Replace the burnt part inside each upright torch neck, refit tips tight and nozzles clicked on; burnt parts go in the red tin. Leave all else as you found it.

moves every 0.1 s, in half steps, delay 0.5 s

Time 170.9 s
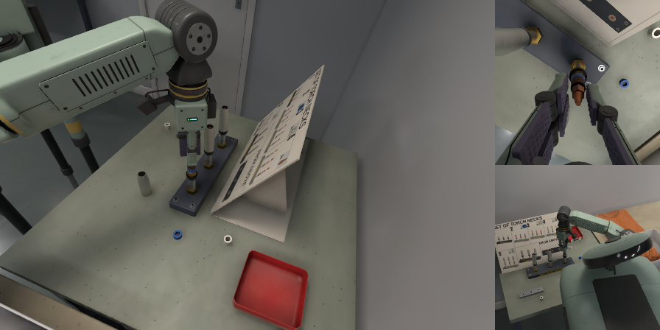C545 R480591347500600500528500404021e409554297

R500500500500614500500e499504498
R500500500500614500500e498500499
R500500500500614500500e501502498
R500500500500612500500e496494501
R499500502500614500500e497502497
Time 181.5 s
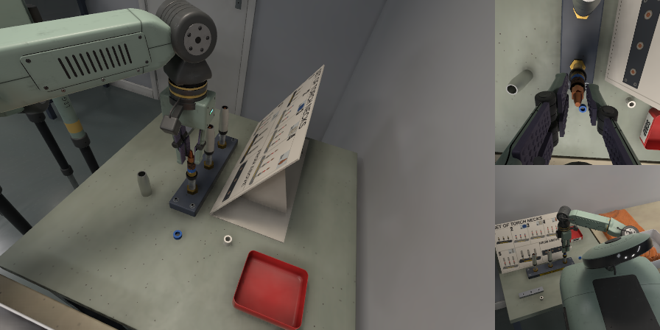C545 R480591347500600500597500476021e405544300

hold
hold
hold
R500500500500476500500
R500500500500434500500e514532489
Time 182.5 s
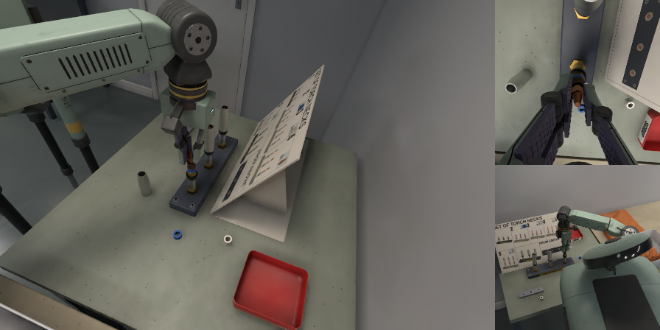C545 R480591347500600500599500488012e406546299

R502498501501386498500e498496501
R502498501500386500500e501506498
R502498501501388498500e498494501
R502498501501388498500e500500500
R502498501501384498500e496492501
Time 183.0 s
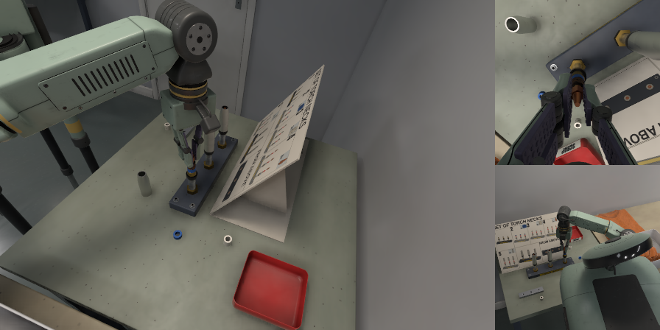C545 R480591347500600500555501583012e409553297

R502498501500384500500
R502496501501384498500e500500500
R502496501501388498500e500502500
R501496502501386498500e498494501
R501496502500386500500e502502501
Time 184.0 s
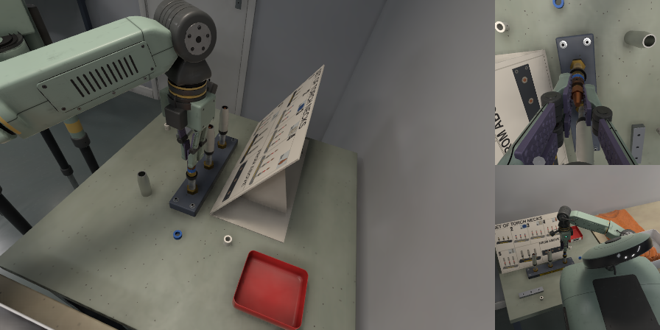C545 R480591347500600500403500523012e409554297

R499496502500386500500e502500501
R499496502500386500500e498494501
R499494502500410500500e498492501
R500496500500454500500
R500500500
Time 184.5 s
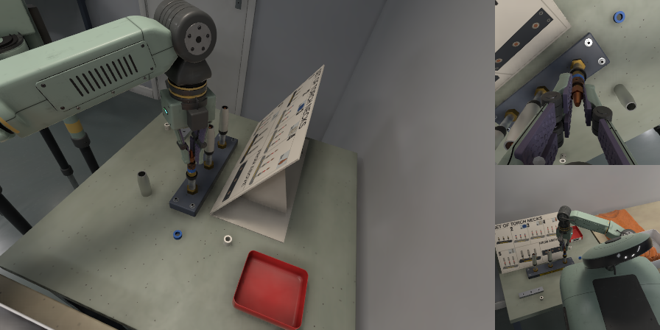C545 R480591347500600500430500429012e409553297

hold
hold
hold
R499486502
R498470508
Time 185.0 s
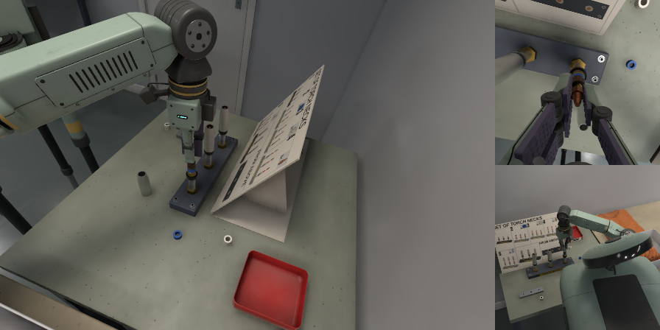C545 R480590347500600500494500400012e409553297

R493458525
R487460544
R480468567
R477482579
R478500575e519478520
R480514567e518486518
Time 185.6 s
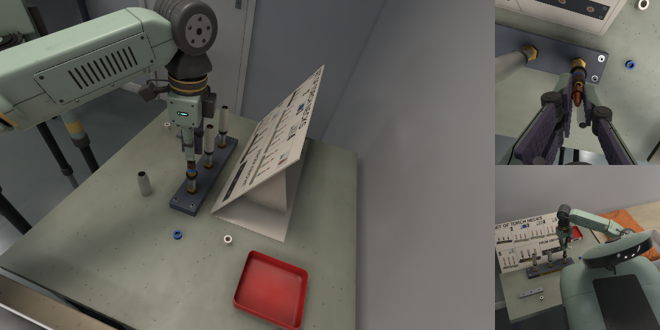C545 R480586348500600500493500400012e410550298

R479532573e522494517
R475544584e532498520
R472552594502500501500e543502525
R472552594e561526526
R474552595e568532532
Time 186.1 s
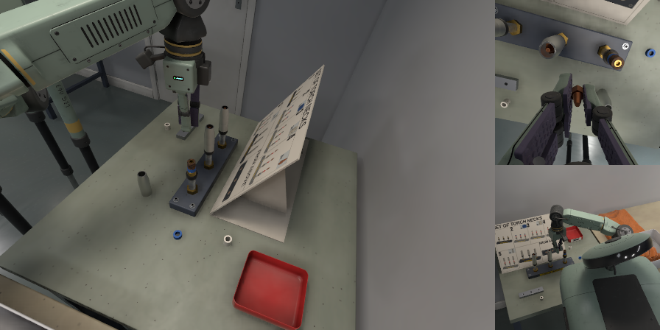C545 R475581366500600499493499400012e415544304

R474554595
R475552584e555514541
R479550571e558536538
R484550554e550542529
R490548535
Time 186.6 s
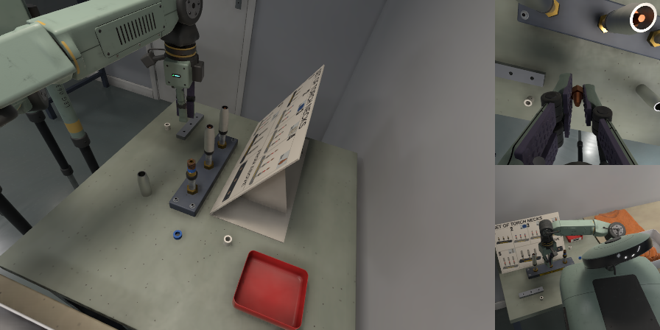C545 R468593388500600500493500400012e428547311

R495536517
R498526508
R499514502
hold
hold
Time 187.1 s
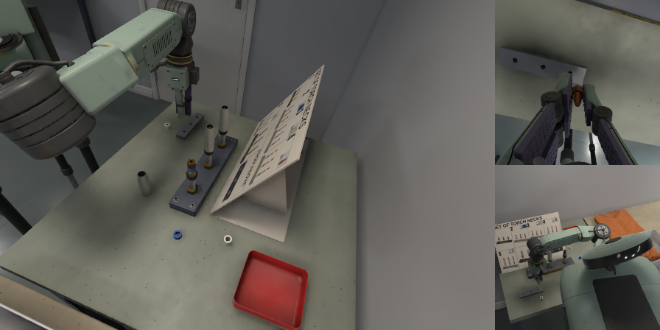C545 R463607406500600500493500400012e440553320

hold
hold
R502508499
R505518497
R504522499
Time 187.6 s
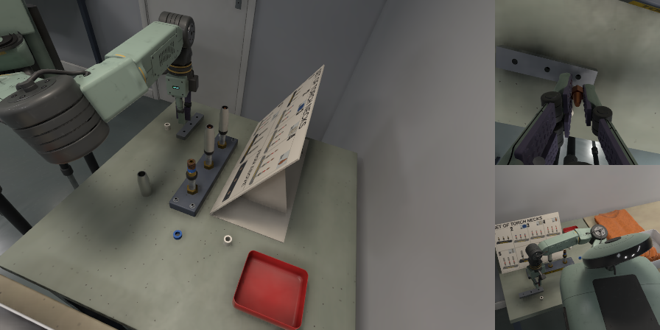C545 R463611408500600500493500400012e441555320

R502520499
R500518500
R500514500
R500510500
R500508500
R500508500
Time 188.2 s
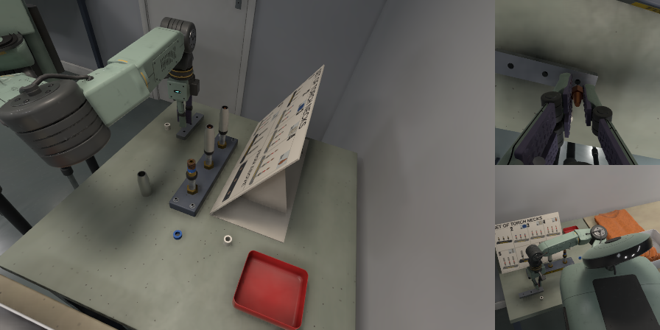C545 R464615408500600500493500400012e442556320

R500508500
R500508500
R500508500
R500510500
R500510500
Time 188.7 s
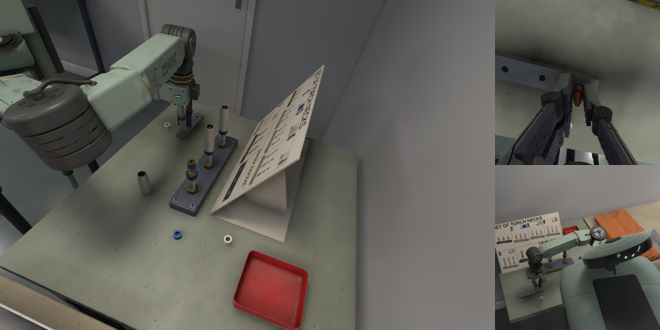C545 R464618408500600500493500400012e442558320

hold
hold
hold
R500500500500500500514
hold
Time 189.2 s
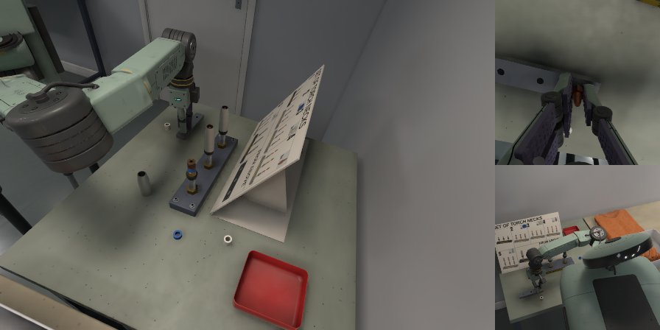C545 R464621408500600500493500400012e442559320

hold
hold
hold
hold
hold
hold
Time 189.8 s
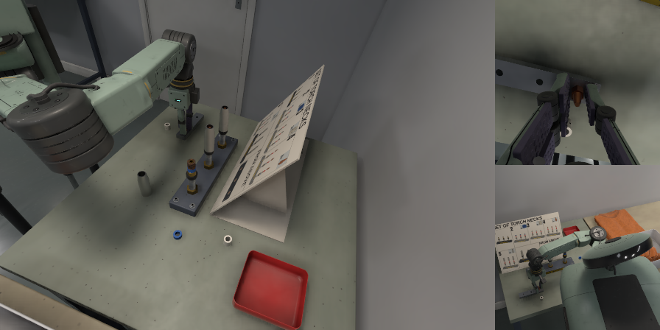C545 R464621408500600500493500400025e442559320

R500480500
R501458498500500500506
R503434488
R507420475
R515420450
R519430428
R523438413
R527440408
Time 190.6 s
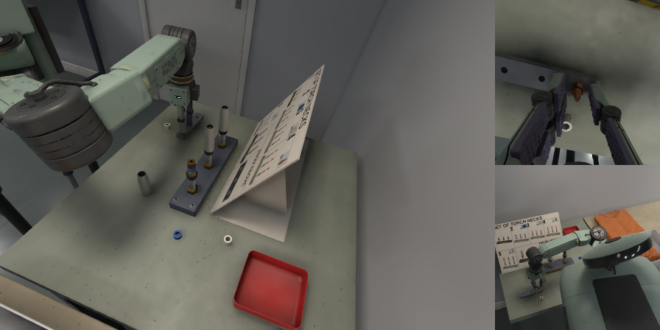C545 R464613407500600500493500400031e441556319

R528442406
R526442405
R526444405
R526448405e450474479
R527462408e445466482
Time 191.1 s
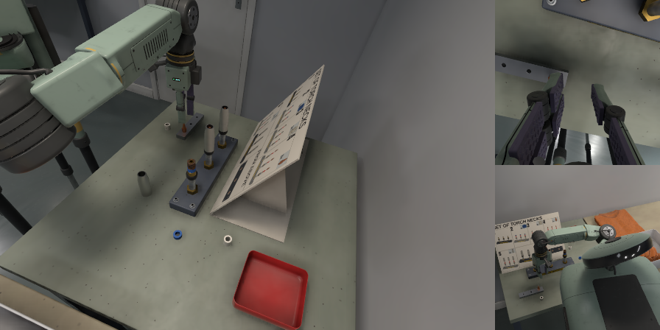C545 R468596391500600501493501400032e429553309

R525478409e453480482
R523496415
R523510423
R517524442
R511536462e481508488
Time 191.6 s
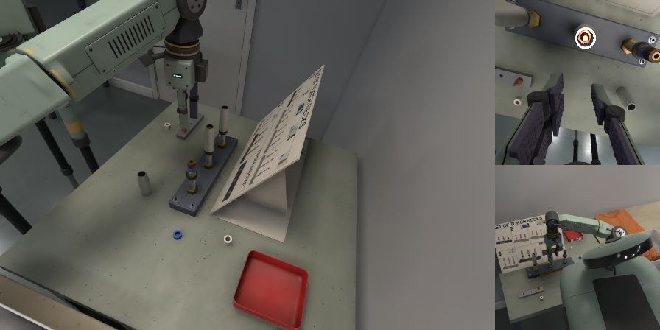C545 R475582367500600501493501400032e417549302

R505536483e481494494
R502526494e484486499
R500512500
hold
hold
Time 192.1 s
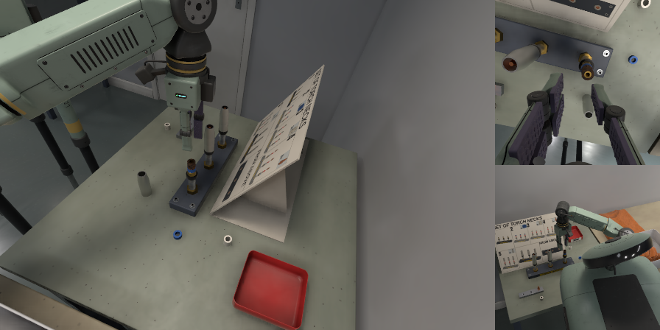C545 R480583349500600501493501400032e410553298

R500514500
R500530500
R501534498
R501528498
R500520500
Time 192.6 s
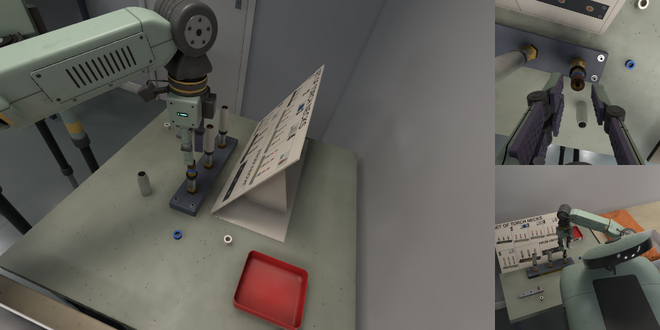C545 R480588347500600500493500400032e408551298

R500512500
R500506500
hold
hold
R500500500500500500480
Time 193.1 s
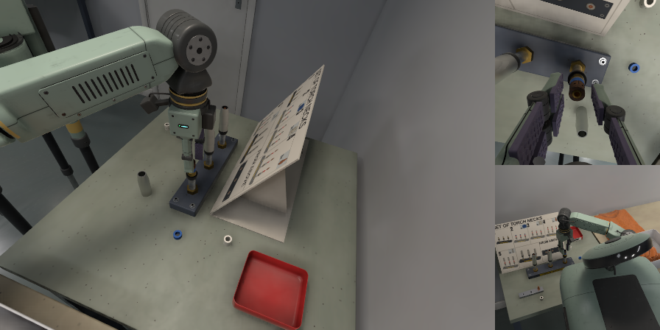C545 R480595347500600500493500400032e408554296

hold
hold
hold
hold
hold
hold
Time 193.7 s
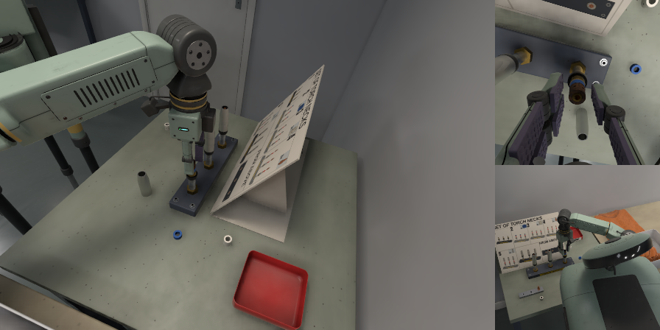C545 R480596347500600500493500400028e408555296

hold
hold
hold
R500484500
R501468498
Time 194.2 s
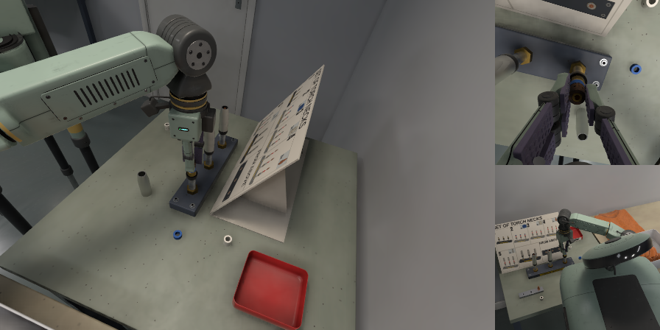C545 R480596347500600500493500400016e408555296

R506456493
R513454485
R532464463500504500500
R548478443500510500500
R561494426498516499500
R568504416498518499500
R568508416498520499500
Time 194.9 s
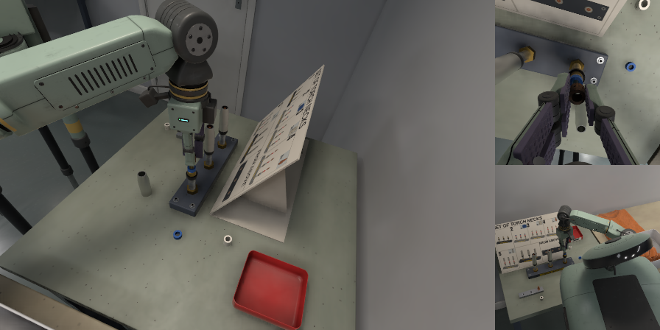C545 R481588345500600500493500400016e409551298

R571510415499522498500
R570510418499522498500
R564510425499520498500
R555516433496520499500
R548526441496520499500
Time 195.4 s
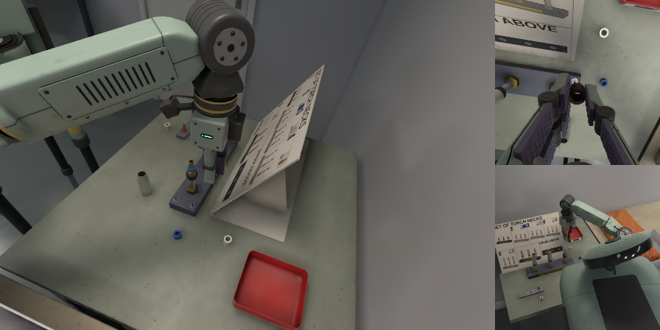C545 R498586325499600501478501402016e415552300

R545544446498520499500
R548562443499522498500
R545570446499522498500
R538568457498520499500
R526558468498520499500
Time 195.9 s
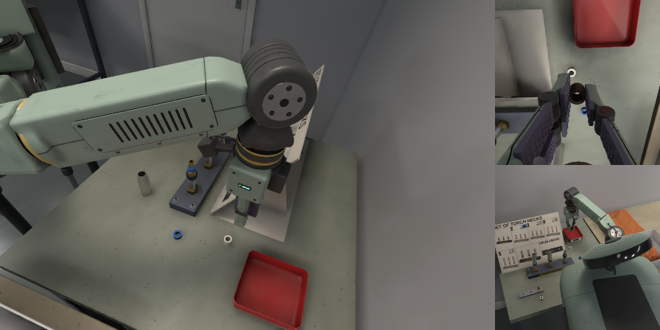C545 R512589309499600501462500407016e426554306

R516552480498520499500
R509540490499518498500
R505528497499514498500
R502514499
R500504500500502500500
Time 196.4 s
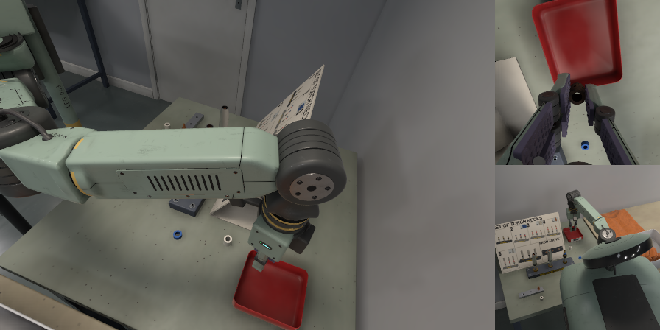C545 R521605297499600501446500416016e435562310

hold
hold
R501506504
R502516507
R502528507
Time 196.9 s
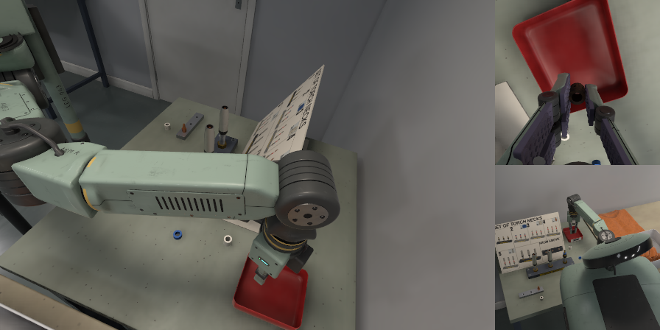C545 R523611295500600500438500422016e435565310

R501536504
R501540504
R501538502
R500532500
R500522500
R500510500
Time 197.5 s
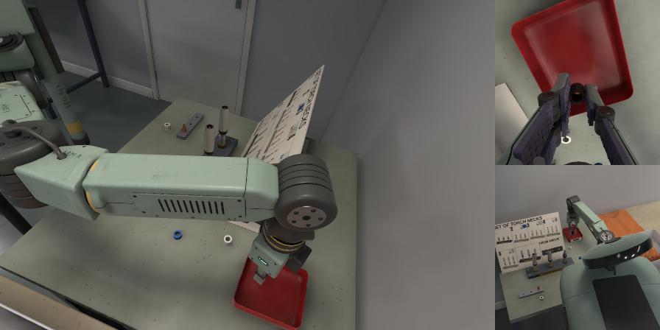C545 R523616297500600500438500422016e434568309

R500504500
hold
hold
R500502500
R500500500500500500510
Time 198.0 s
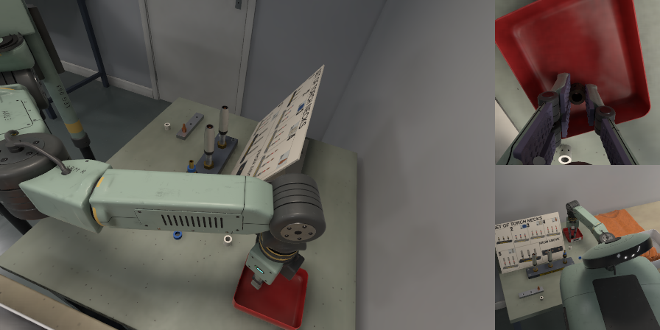C545 R523623297500600500438500422016e434571308

hold
hold
hold
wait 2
R500484500
R500468500
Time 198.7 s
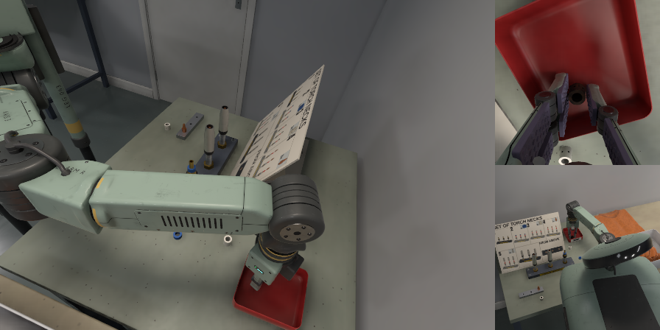C545 R523623297500600500438500422026e434571307

R500454500
R498452501500498500514
R486454511500490500500
R474464524500482500500
R458482538500472500500
R444496550499464502500
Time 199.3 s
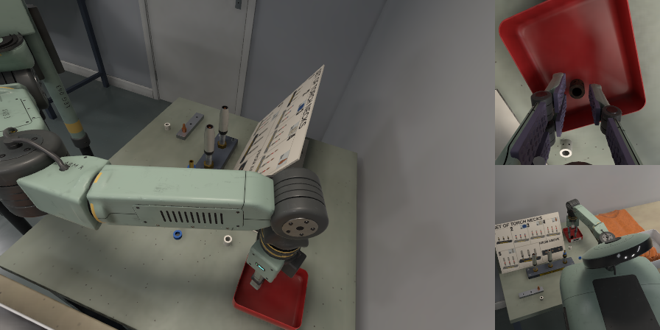C545 R523617297500600500438500422026e434568308

R441504552499462502500
R449508547502466501500
R458512538502478501500
R466516532
R477514522
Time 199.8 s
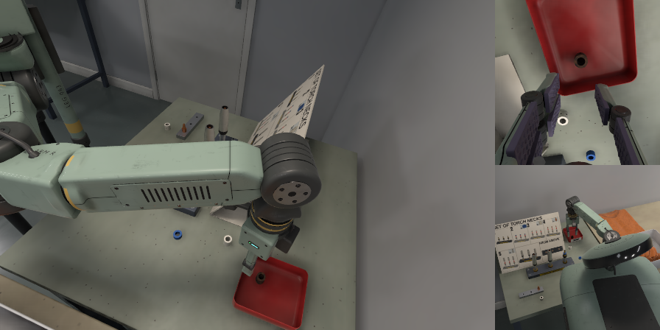C545 R515610304501600499454500411040e426564303

R485512514
R492506506
hold
hold
hold
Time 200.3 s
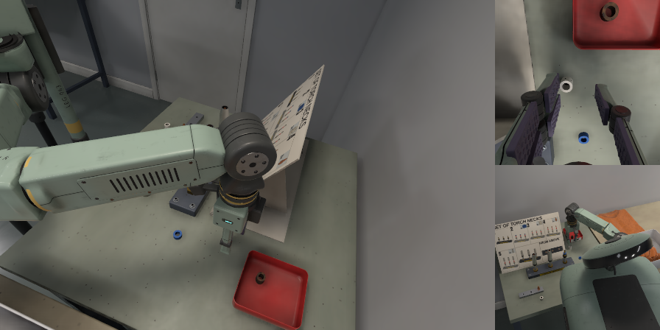C545 R505613314501600499469500405040e417565297

R503506503
R505514506
R504524507
R502530507
R501532504
R502532501
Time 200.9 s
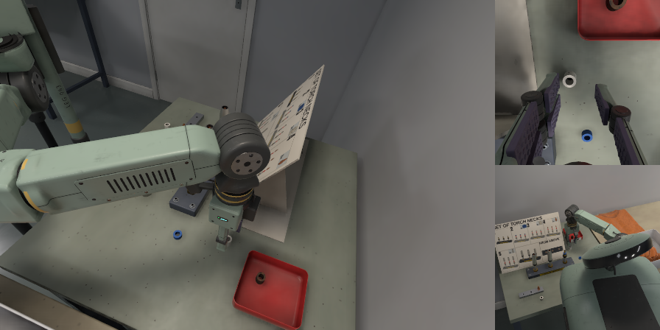C545 R504614314500600500469500405040e416566297

R500528500
R500520500
hold
hold
hold
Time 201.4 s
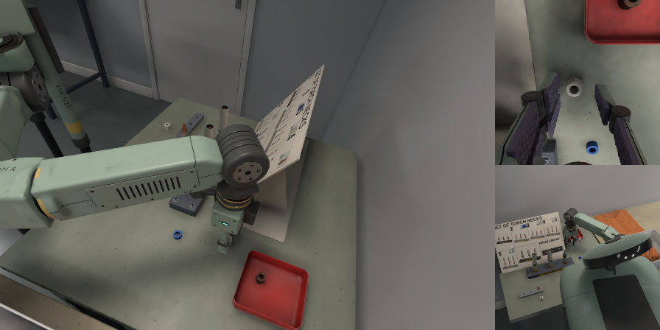C545 R505621316500600500469500405040e417569296

R500500500502500501471
hold
hold
hold
hold
hold
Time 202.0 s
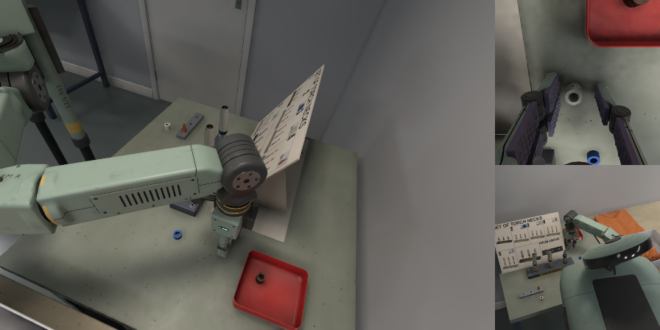C545 R505624316500600500469500405040e417571296

hold
hold
hold
hold
R500480500
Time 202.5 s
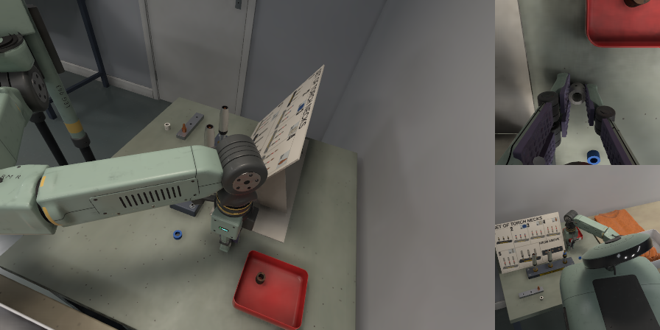C545 R505624316500600501469501405016e417571296

R500456500
R500424500
R500406500
R500392500
R499394502
R493404510
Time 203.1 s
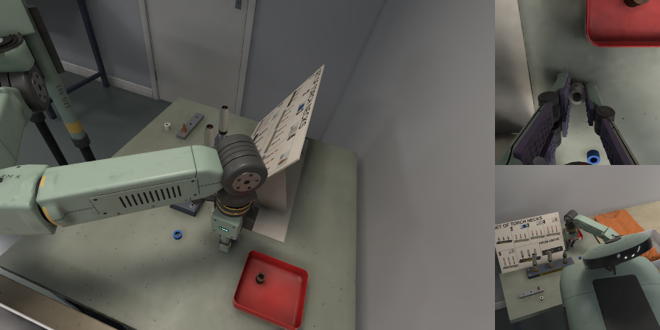C545 R505621316500600501469501405016e417569296

R483420524498498499500
R463438548498492499500
R445450567499486502500
R437460581501478502500
R437466581501472502500
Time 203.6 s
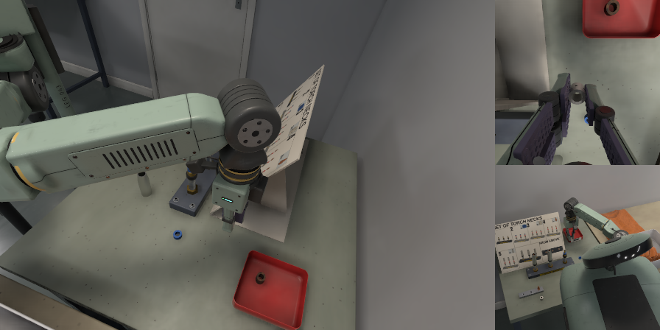C545 R505596316500600501469501405016e418556300

R440472578501470502500e478482498
R445478567502470501500e484482499
R456490556502468501500e490496497
R466504544501470502500
R479516529501474502500
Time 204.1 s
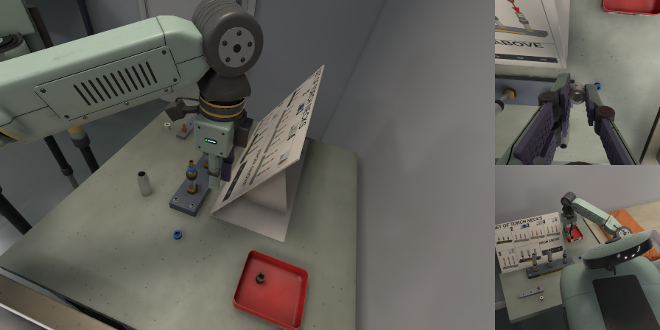C545 R493582331500600500481500402016e412549300

R490518514502480501500
R497512503
hold
hold
hold
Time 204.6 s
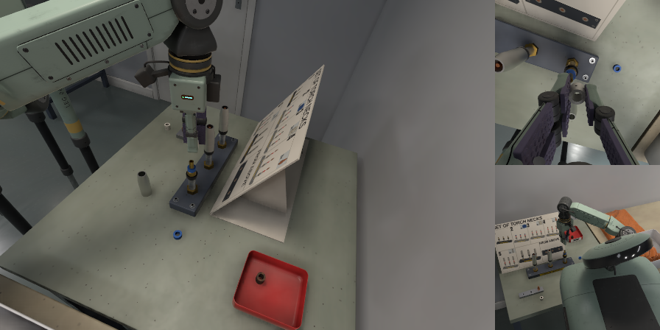C545 R481579346500600500507500400016e410548299

R500512500
R500524500
R500530500
R498528499
R498524499
R500518500
